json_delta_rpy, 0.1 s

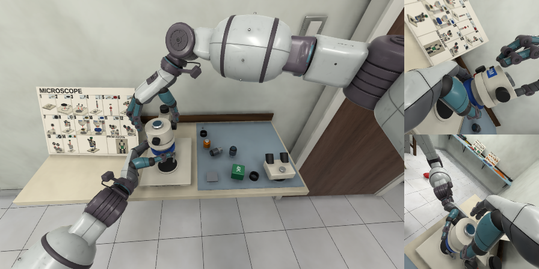R 690 121 995, 2 0 -100, -26 97 0, 98, tips 22 -1 153, 34 117 155, 9 117 155. L 681 125 868, 52 -85 -2, -84 -52 17, 86, tips 20 -11 156, 34 -114 157, 9 -121 155. Base. Head -3 43. Camera 232 -5 1352, 73 -4 -68, -5 -100 0

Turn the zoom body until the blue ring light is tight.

{"right": {"position": {"x": -0.3, "y": -0.1, "z": -6.1}, "rotation": {"roll": 0.0, "pitch": 0.1, "yaw": 8.0}}, "left": {"grip": 0.59}}
